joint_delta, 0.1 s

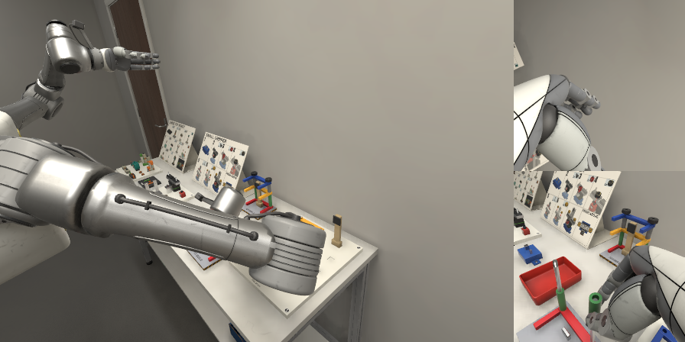R joints 38 62 -76 122 16 -32 92, 524 -120 145, -11 49 -86, 97 25 2, 1, tips 17 38 134, 18 63 135, 7 49 67, -12 46 60. L joints 71 66 -20 131 -133 85 -31, 582 132 694, 66 -75 -11, -74 -67 12, 104, tips 9 10 133, 25 -112 135, 7 -113 135, -11 -113 131. Torso joints 898. Base. Camera 8 -705 684, 72 55 -42, 57 -81 -9

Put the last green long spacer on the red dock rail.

R467473507459474519490499t503519493i503481493r500500500
